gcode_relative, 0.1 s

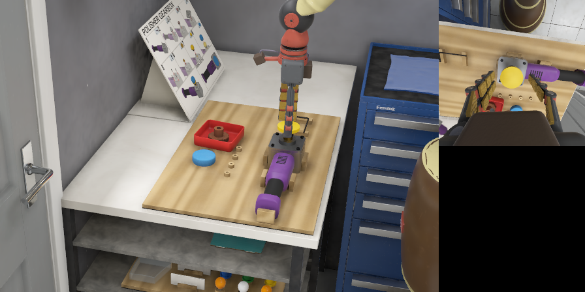R 507 -87 131, 0 0 -100, -12 99 0, 82. Base. Camera 385 1549 943, 15 -87 -48, -98 -19 2

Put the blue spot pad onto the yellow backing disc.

G91 G1 X10.3 Y1.6 Z2.0 A0.0 B0.0 C3.7 S82.4
